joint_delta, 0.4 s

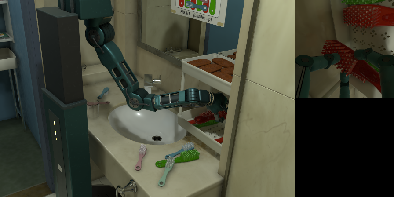R joints 62 28 84 52 -52 161, 495 -424 149, 69 6 -72, -58 63 -51, 35, tips 0 -18 148, 25 14 152, -26 15 152. Torso joints 664. Base. Camera -636 -1215 855, 57 69 -43, 78 -63 3

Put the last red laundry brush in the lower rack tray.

R473496475503494356485t500501500i484491494m515491493 B500500500
